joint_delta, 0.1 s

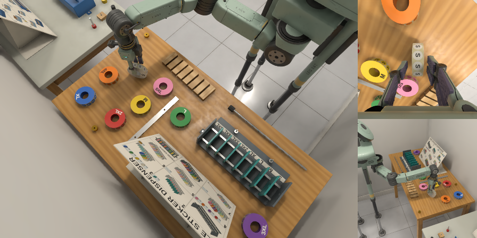R joints 82 102 -82 72 -80 101 52, 654 -425 88, 0 0 -100, -86 -51 0, 46. Torso joints 581. Base. Camera 896 109 904, -22 -26 -94, -70 72 -3

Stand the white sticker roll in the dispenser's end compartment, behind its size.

R502499501503500497501460
